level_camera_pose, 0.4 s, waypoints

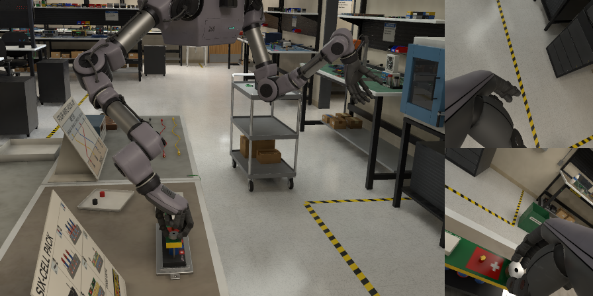R -117 566 1122, -2 100 1, 100 2 -4, 20, tips 14 30 124, 22 65 125, 5 65 124, -11 40 60, -27 38 55. L 564 284 1737, 65 58 -49, 3 -66 -75, 96, tips 15 12 123, 26 -105 124, 5 -106 125, -16 -106 122, -40 -102 103. Base. Camera 672, 1 29 96, 100 -2 0
R471642531498600501600502496020t500500500i500500500m500500500r500500500l500500500 L641571684565558451503434425096t500500500i500500500m500500500r500500500l500500500 B500500500

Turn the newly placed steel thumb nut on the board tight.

R471642531499600501584501446005t502515496i499492498m500494498r500501496l500501498
